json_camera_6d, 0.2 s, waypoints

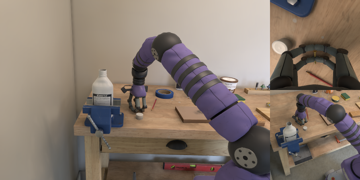R 6 110 1069, -7 94 32, -46 -32 83, 0, tips 18 -7 131, 18 6 131, -18 7 131, -18 -8 131. Camera 459, 5 -94 -33
{"arm": {"position": [0.006, 0.110, 1.069], "rotation": [-0.882, 0.087, -0.463, -0.465, -0.316, 0.827], "gripper": 0.000, "thumb": [0.018, -0.007, 0.131], "index": [0.018, 0.006, 0.131], "middle": [-0.018, 0.007, 0.131], "ring": [-0.018, -0.008, 0.131]}}

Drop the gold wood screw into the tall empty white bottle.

{"arm": {"position": [0.007, 0.100, 1.065], "rotation": [-0.882, 0.084, -0.463, -0.464, -0.316, 0.827], "gripper": 0.000, "thumb": [0.018, -0.008, 0.130], "index": [0.018, 0.003, 0.128], "middle": [-0.018, 0.005, 0.129], "ring": [-0.018, -0.005, 0.129]}}
